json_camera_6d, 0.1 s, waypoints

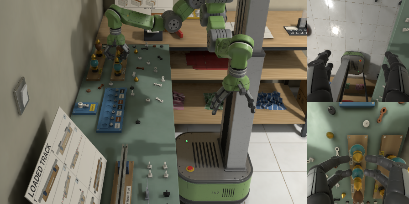R -193 -230 1996, 0 83 55, -100 1 -1, 30, tips 18 -23 130, 18 23 131, -18 21 130, -18 -21 130. L 300 23 1413, 0 83 56, -100 4 -5, 126, tips 18 74 147, 18 -74 147, -18 -74 147, -18 74 147. Base. Camera 1016, -1 -83 -56
{"right": {"position": [-0.193, -0.230, 1.996], "rotation": [0.017, 0.553, -0.833, -1.000, 0.009, -0.014], "gripper": 0.030, "thumb": [0.018, -0.023, 0.130], "index": [0.018, 0.023, 0.131], "middle": [-0.018, 0.021, 0.130], "ring": [-0.018, -0.021, 0.130]}, "left": {"position": [0.300, 0.023, 1.413], "rotation": [0.065, 0.555, -0.829, -0.998, 0.039, -0.052], "gripper": 0.126, "thumb": [0.018, 0.074, 0.147], "index": [0.018, -0.074, 0.147], "middle": [-0.018, -0.074, 0.147], "ring": [-0.018, 0.074, 0.147]}, "base": [0.000, 0.000, 0.000]}

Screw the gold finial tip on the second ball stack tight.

{"right": {"position": [-0.197, -0.230, 1.996], "rotation": [0.233, 0.537, -0.811, -0.973, 0.130, -0.193], "gripper": 0.030, "thumb": [0.018, -0.023, 0.130], "index": [0.018, 0.023, 0.131], "middle": [-0.018, 0.022, 0.131], "ring": [-0.018, -0.022, 0.130]}, "left": {"position": [0.301, 0.022, 1.414], "rotation": [0.065, 0.555, -0.829, -0.998, 0.039, -0.053], "gripper": 0.126, "thumb": [0.018, 0.074, 0.147], "index": [0.018, -0.074, 0.147], "middle": [-0.018, -0.074, 0.147], "ring": [-0.018, 0.074, 0.147]}, "base": [0.000, 0.001, 0.000]}
